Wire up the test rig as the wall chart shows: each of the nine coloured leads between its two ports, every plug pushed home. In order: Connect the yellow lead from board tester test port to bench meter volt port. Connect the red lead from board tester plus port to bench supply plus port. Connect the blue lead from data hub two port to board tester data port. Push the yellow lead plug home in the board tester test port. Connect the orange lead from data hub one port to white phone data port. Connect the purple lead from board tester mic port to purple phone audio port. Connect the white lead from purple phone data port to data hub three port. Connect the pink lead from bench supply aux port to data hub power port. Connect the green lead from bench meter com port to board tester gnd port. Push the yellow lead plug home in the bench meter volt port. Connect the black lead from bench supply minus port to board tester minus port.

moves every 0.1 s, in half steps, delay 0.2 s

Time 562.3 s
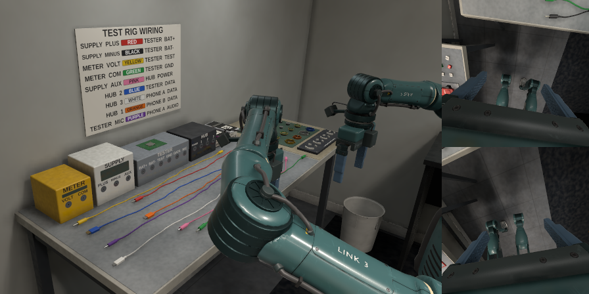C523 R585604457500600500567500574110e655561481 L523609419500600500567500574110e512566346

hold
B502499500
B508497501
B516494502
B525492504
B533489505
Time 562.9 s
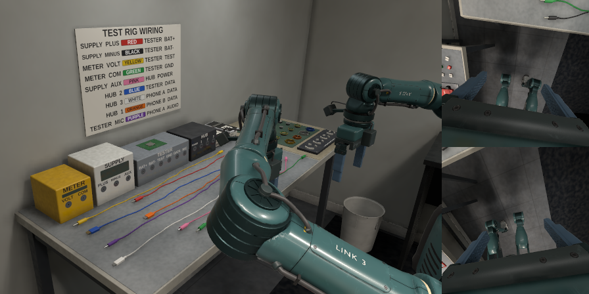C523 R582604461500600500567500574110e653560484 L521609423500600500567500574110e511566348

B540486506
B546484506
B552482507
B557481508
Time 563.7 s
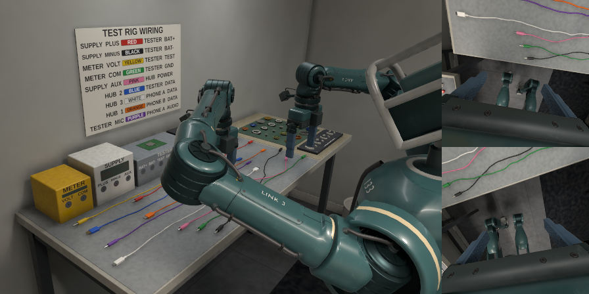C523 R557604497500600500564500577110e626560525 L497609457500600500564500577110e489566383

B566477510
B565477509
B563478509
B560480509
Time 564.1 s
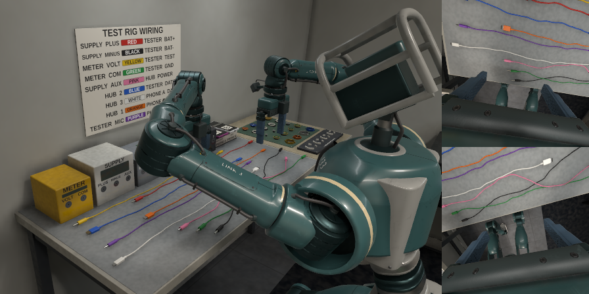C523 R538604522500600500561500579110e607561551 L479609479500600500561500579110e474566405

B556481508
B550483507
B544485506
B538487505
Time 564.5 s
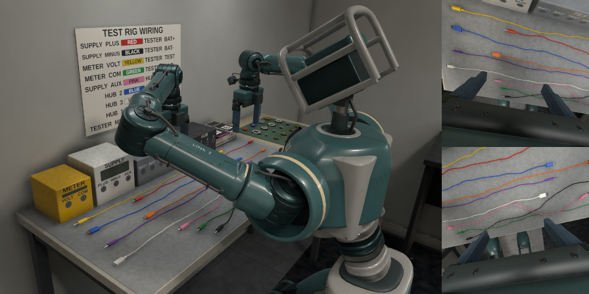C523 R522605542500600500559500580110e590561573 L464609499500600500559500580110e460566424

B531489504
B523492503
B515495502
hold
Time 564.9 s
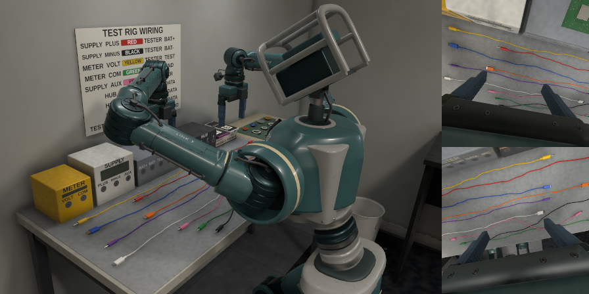C523 R512605554501600500558500581110e580561586 L455609509500600500558500581110e452566435

hold
hold
hold
hold
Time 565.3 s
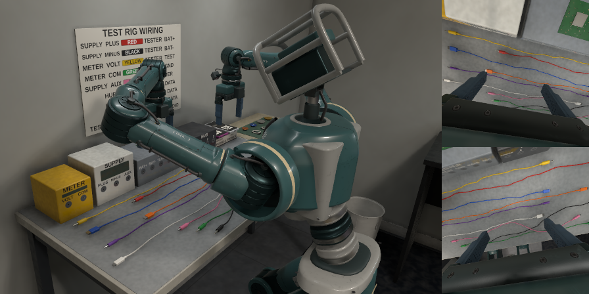C523 R512604554500600500558500581110e579561587 L454609510500600500558500581110e452566436

hold
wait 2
L497500503501502501500
L491500505503504506500
L486500508507506510500
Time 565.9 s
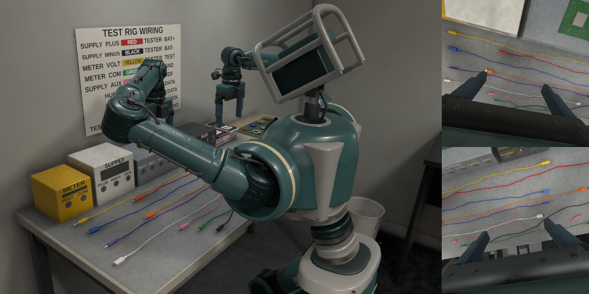C523 R511604555500600500558500581110e579561587 L454609510500600500558500581110e452566436

L481498512510510516500
L473496518512514521500e503490489
L467494521515520527500e504486487
L463488525516524531500e503488483
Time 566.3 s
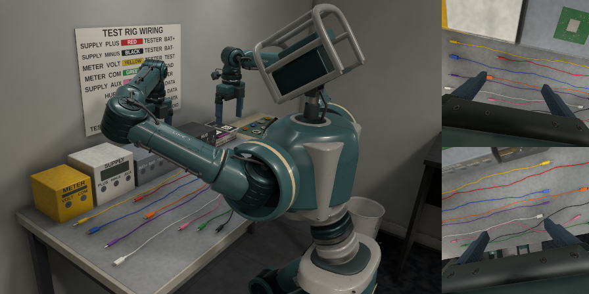C523 R511604555500600500558500581110e579560587 L451609513491599506563501577110e452565435

L458482529518528536500e503490483
L457474533519532543500e505488479
L460464536519538548500e506488477
L462454539517544553500e505488476
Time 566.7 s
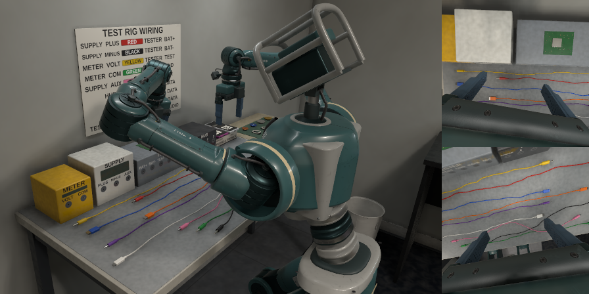C523 R511604555500600500558500581110e579561587 L442606518469593522576510564110e453563431

L471444542514550558500e506486475
L482436542513554565500e508486473
L498428544511558570500e508488470
L513422543510560574500e508488470
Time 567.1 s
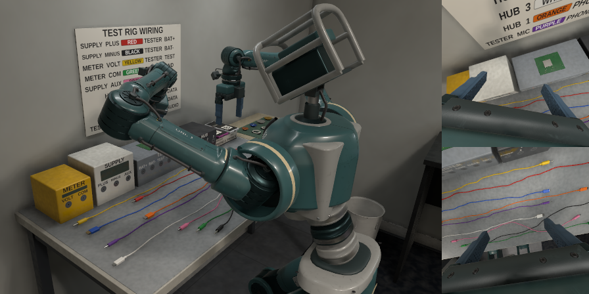C523 R511604555500600500558500581110e579561587 L435595527447571547584538538110e454560426

L532420542507562579500e509488469
L553422538504564582500e509490469
L573428532504566585500e508492468
L589436523504566585500e508494465
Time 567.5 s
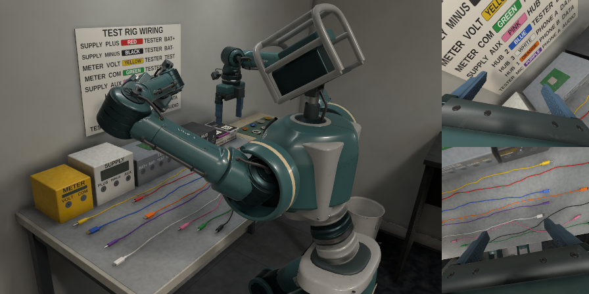C523 R511604555500600500558500581110e579561587 L440579536446535576560580506110e456557420

L602450510501566585500e508498465
L608470499500566586500e506500466
L611492488498566585500e505502468
L607514475494566583500e505504468
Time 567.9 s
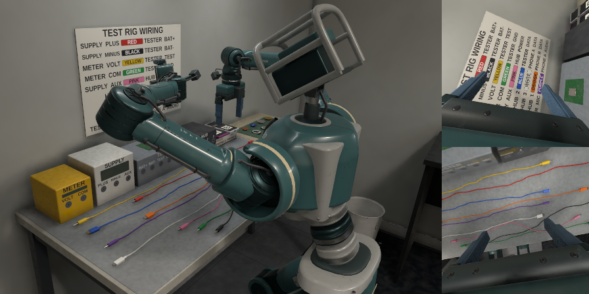C523 R511604555500600500558500581110e579561587 L460566540477508597498600492110e458556413

L594538462489562580500
L579558452484558579500
L559576443482556576500e503510472
L539590434477552575500e502512473
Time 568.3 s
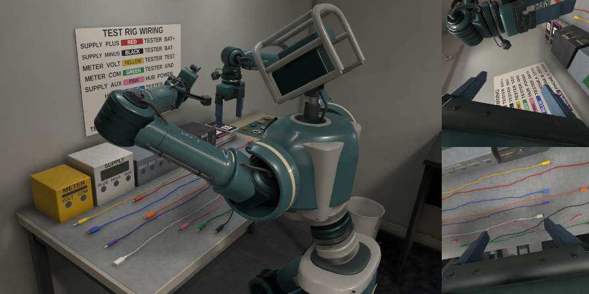C523 R511604555500600500558500581110e579560587 L481571534520513597438578502110e460556406

L516602427472548572500e503510475
L497604422468544570500e505508476
L478602416465540567500e506508477
L459596414465536564500e506506477
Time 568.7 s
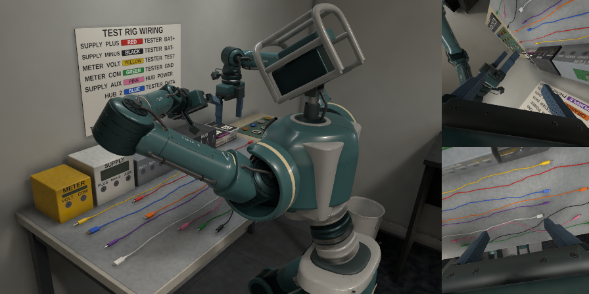C523 R511604555500600500558500581110e579561587 L488592519538547580410536522110e460559400

L446586413462532562500e505506482
L435574412461526557500e505506482
L428562414462520553500e506506483
L427548418462518547500e504504487
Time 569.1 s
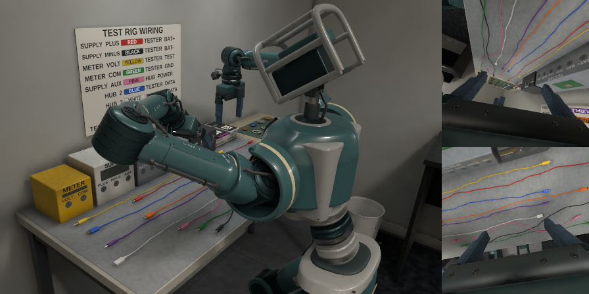C523 R511604555500600500558500581110e579561587 L479611500525581554409501542110e461561395

L428536422464514543500e503506489
L431526428465510539500
L436516434470508535500
L443508441473506529500
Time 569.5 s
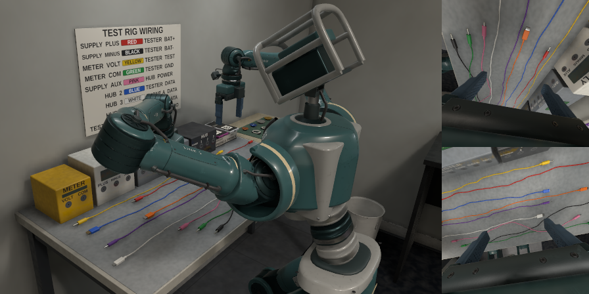C523 R511604555500600500558500581110e579561587 L464621482500596528419483556110e462562391

L451504450477502525500
L460500458480500522500e500504497
L469496468483500517500
L478498477488500511500
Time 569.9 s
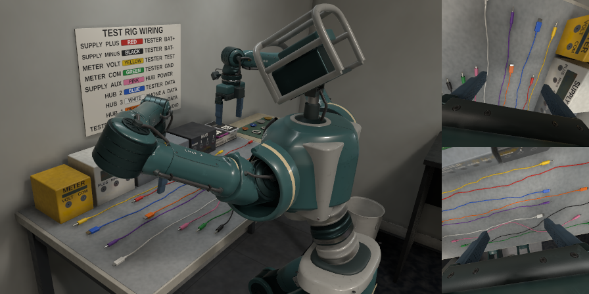C523 R511604555500600500558500581110e579561587 L451623468478597508426478563110e463563389

L486498486493500507500
L493498493
L499500499499500501500
hold
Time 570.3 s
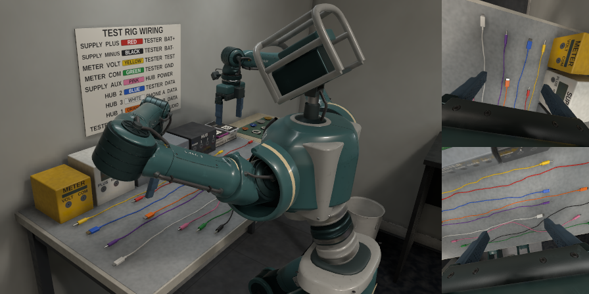C523 R511604555500600500558500581110e579560587 L448622465472596502427478565110e463564389

hold
hold
R498508510501512501460 L494502500500500500460
R495518524503526506460 L487504501500500500460e492514500
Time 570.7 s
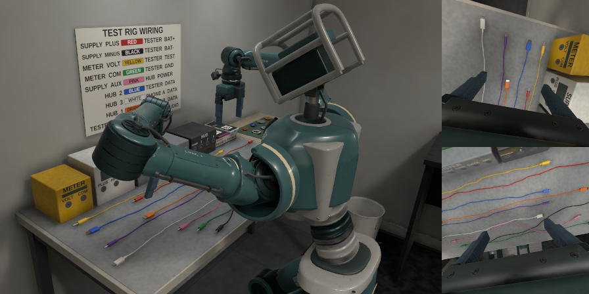C523 R511605555500600500559500581110e579560587 L447622465472596502427478565110e463563389

R495530541504542510460 L477506502500500500460e487524501
R492538552504556513460 L467510504500500500460e484528501
R492542558504564513460 L455514505500500500460e484528504
R492542561505564514460 L445518506500500500460
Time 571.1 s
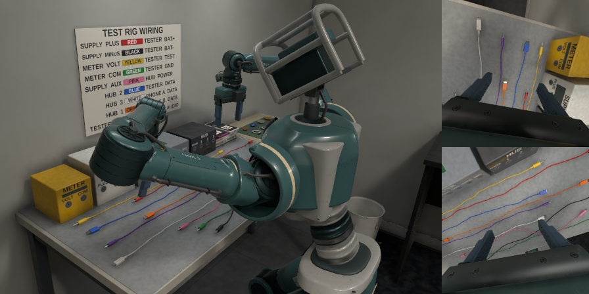C523 R510610563494600503580502561079e583563589 L443624465472596501427478565082e461568389

R493544559507564513460 L436520506500500500460
R495542561507564513460 L433520506501500501460e484522512
R495542561505564514467 L433522506501500501465e484524512
R492542561505564514500 L433524506e486514517
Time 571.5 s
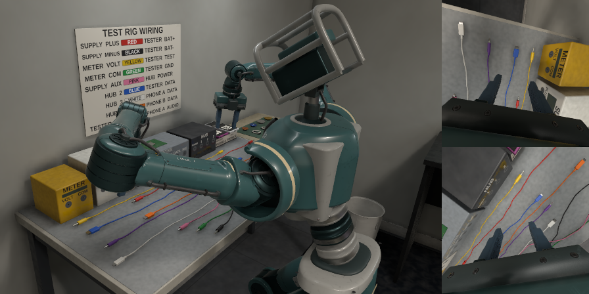C523 R509620576489599512598509517043e587567591 L430628466472596502427478565046e458572392

R495542561507564513500 L438522507
R495542561507564513500 L445524506
R495546561505564514500 L462528504
R496548557505560514500e491512503 L477528502
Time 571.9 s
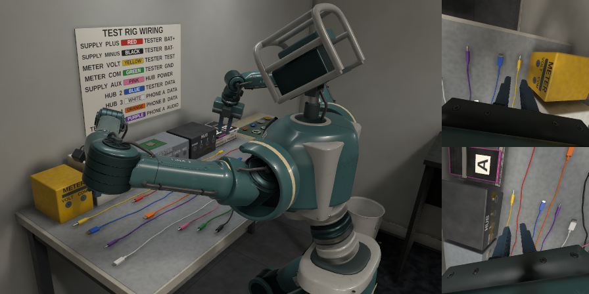C523 R508629589487597523593519470019e588571593 L416633468472596502427478565020e455574396

R498548538505540509500 L490522501
R498538516503518503500 L497514500
R501524504 L500508500
hold
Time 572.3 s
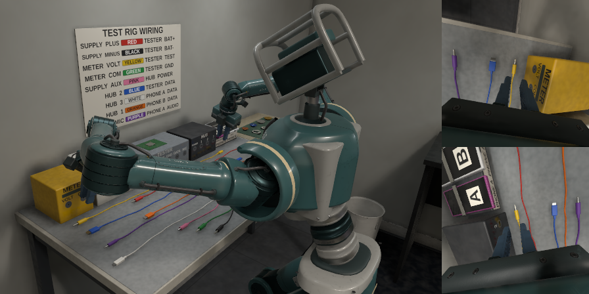C523 R507639597489595529579526444019e586573593 L413638468472596502427478565020e454576397

R500500500
hold
R500502500499500501500 L500502500
R500512503497500503500 L497512500503498497500
R498524507494498506500 L494526500509496495500
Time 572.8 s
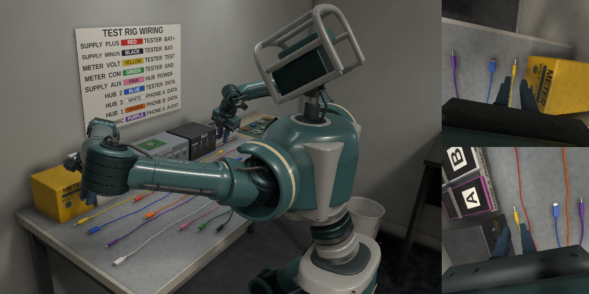C523 R507640598489595529578526444019e587574594 L413639468472596502427477565020e454576397

R497542511487494510500 L489544500514492492500
R497552514484492512500 L486558500517488492500
R497550514489494508500 L486554500513490493500e499518493
R497538511496498504500 L489542500
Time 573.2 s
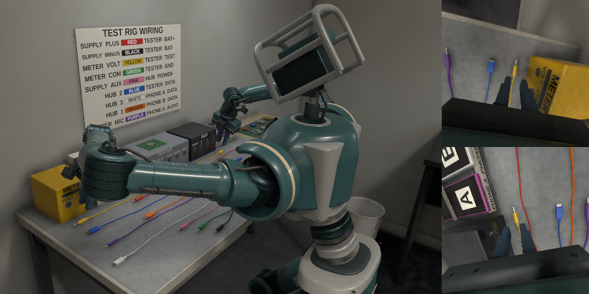C523 R507647599483596522578527444019e590580595 L412646468476597508423476560020e453581395

R497530508499500501500 L492530500503498500500
R497524508 L494526500
R499514504 L494514500
hold
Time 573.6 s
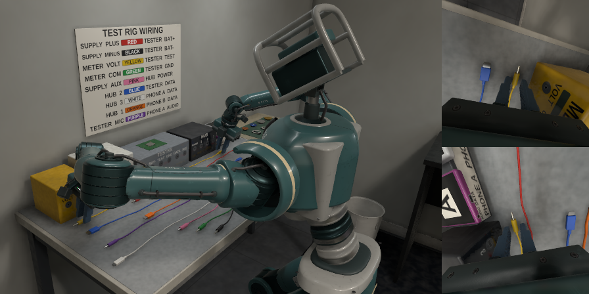C523 R506655602480596518579527444019e590583596 L409655468478597511421475556020e453583396

hold
R504502496496500493505 L503502497496500496504
R507502493490500487516 L507502496492500489515
R510502490489500486500 L511502495489500486500
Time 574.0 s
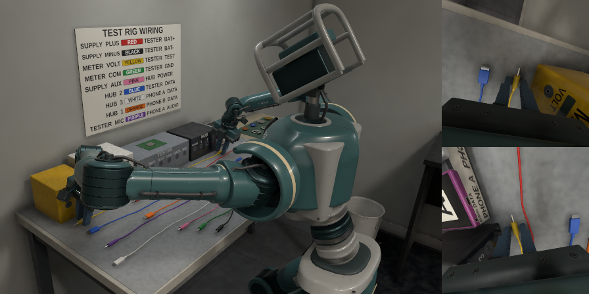C523 R506656602480596518579526444019e589583596 L409655468478597511421476556019e452583396

R513502490489500486516 L514502492489500486515
R513504490490500484500 L513504493490502487500
R510504490490498484514e477490497 L511504495490500487511
R510504490489500486500 L513506493490500487500
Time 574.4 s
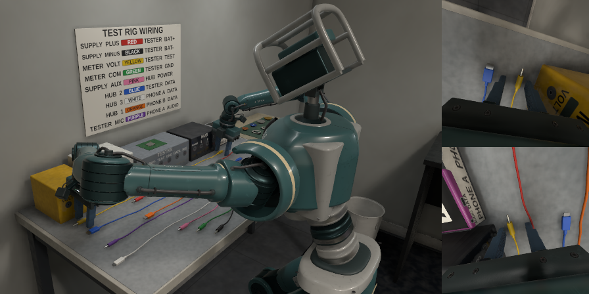C523 R508656600491599510581513442046e586582596 L411655466488599504419488557044e451582400

R510506490492500486508 L510506493490500487507
R506504494502500487500 L507504496487500496500
R501502499510500487500 L503502497486500505500
R501500499514500489500 L501502499484500510500
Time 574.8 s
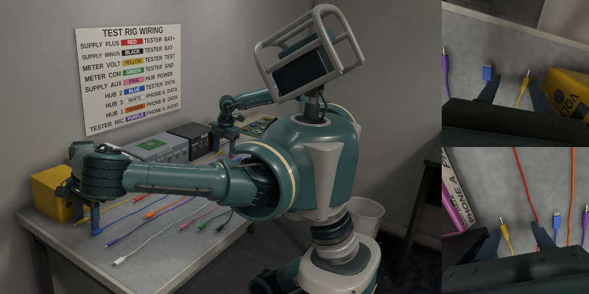C523 R510657598502600504582501442062e581581595 L414656465497600497418500557060e450582404

R500500500513500490500 L500502500487500510500
R500502500509500495500 L500502500493500507500
L500502500497500503500
hold
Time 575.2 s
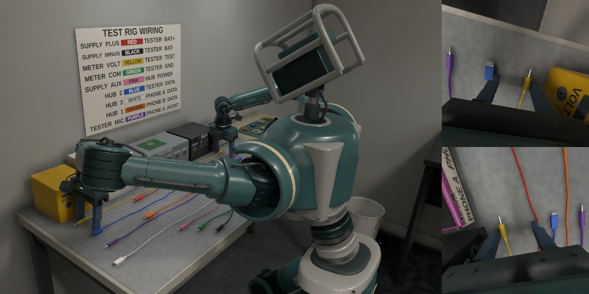C523 R510657598510599513582500443063e577579594 L414656465491599487418500558060e449580407

hold
R500502500500500500460 L500502500500500500460
R500502500500500500460 L500502500500500500460
R499500501501500501460 L499500501501500501460
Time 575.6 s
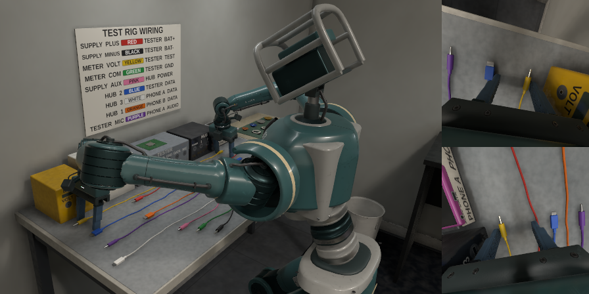C523 R510657598510598514582500443062e577579594 L414656465490598486418500558060e449580408

R497500503501502501460 L499500501501500501460
R497500503500502500460 L499500501500500500460
hold
R500500500
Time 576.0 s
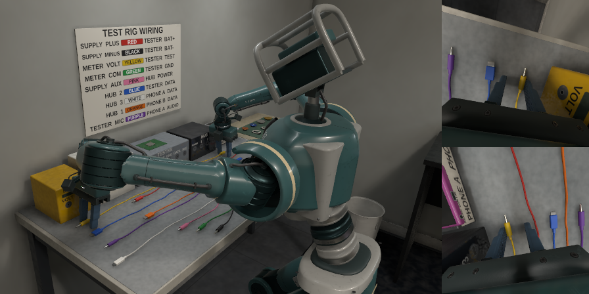C523 R510657598510598515582500442027e577579594 L414656465490598486418500558027e449580408

hold
hold
hold
hold
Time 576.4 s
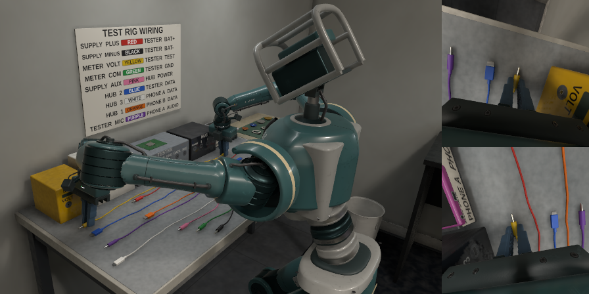C523 R510657598510598514582500442009e577579594 L414656465490598485418500558009e449580408

R500498500 L500498500
R500488500 L500486500
R500472500 L500470500
R499450496500496500500 L499450499501506501500
R495436489500492500500 L500442497500514500500
R478440468500478500500 L499452496500526500500
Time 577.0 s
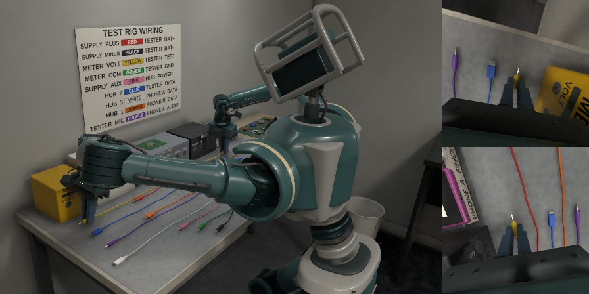C523 R510651598510598514582500443009e578577594 L414650465490598486419500559009e450578406

R461458446500462500500 L497470497500534500500
R450478431500450500500e456478484 L496482496500542500500
R446490424500446500500 L496484496500550500500
R445496423500444500500 L497486494500556500500
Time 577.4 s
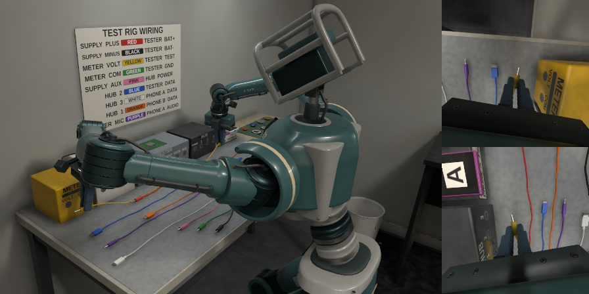C523 R503641588506598516594500466009e573572591 L413642464487599489436500577009e451577403

R443496421500444500500 L499490496499560501500
R443496421500444500500 L497492494499560501500e509502478
R443496421500444500500 L497494494500560500500e509502478
R443494421500444500500 L497494494500560500500
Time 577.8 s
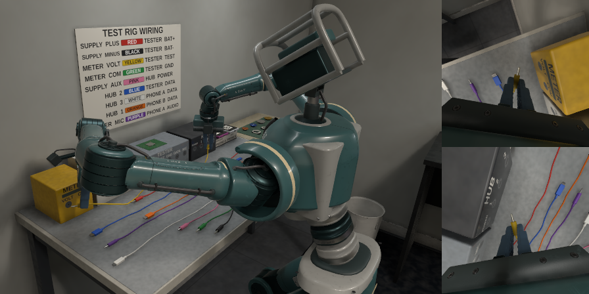C523 R489640568498598518599500513009e561571587 L413639463483598496480500598009e453577398

R445494420500444500500 L497496497500560500500
R445496420500444500500e444500465 L497498497500560500500
R443496421499444501500e447498462 L497498497500558500500
R445496420499444501500 L497500497501552501500
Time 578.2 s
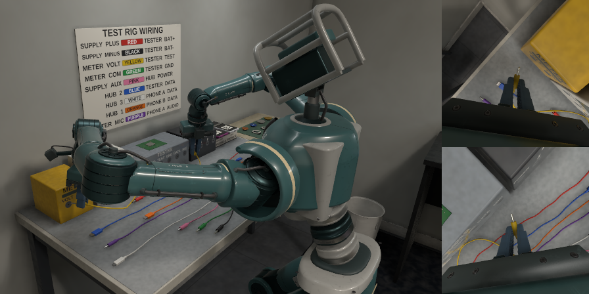C523 R479639553492598516588499548009e548571580 L412639462484599503520500598009e454579393

R445498425500446500500 L496504499501544501500
R449512447500458500500 L491512503499538501500
R454528472500472500500 L487518507499532501500
R468532495500486503500 L486524511500518500500
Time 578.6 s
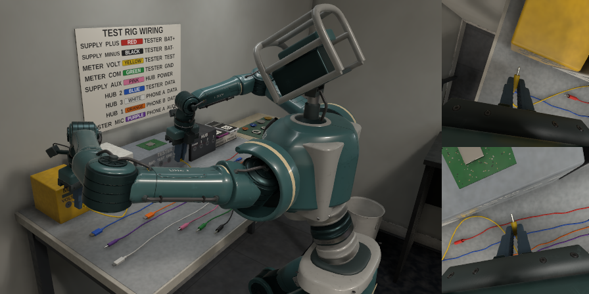C523 R467639538487599511563499577009e537573571 L411640462485598509552500586009e455581391

R480526505 L484524510
R491514505 L490516507
R497504503500500500500
hold
